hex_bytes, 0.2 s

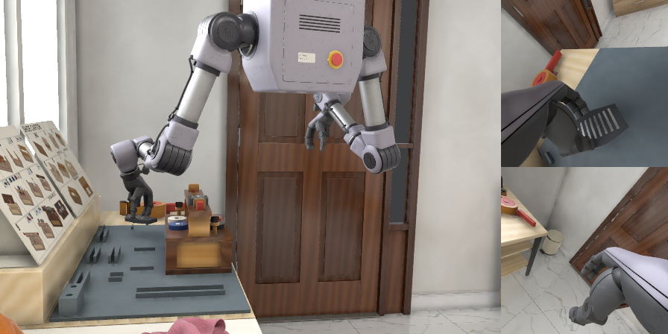R 248 145 1894, 0 100 0, -43 0 91, 61, tips 15 9 124, 24 85 125, 5 84 125, -11 40 66, -27 38 59. L -356 366 1665, -5 98 -18, -36 -18 -92, 38, tips 7 -15 124, 22 -67 124, 5 -68 124, -12 -43 55, -28 -40 51. Base. Camera 438, 0 12 99, 100 -2 0

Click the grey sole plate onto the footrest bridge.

8008008008008008005E28008008008008008008008008008008008008008008007F87D0908800800800C27800800800800800800800800800800800800800800800800800800
